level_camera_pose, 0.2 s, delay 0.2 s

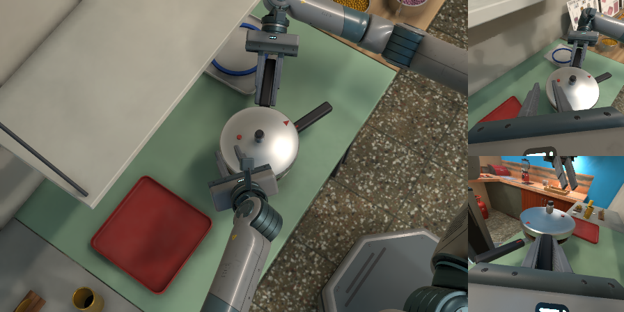R 41 1281 680, -13 39 -91, -99 0 15, 28. L -46 1175 491, -23 61 76, 95 -1 30, 32. Base. Camera 2251, -3 92 38, 100 3 0
R510820420487539409401500515028 L489794373477561576595499530032 B500500500

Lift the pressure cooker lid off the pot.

R528814429466537414407500537001
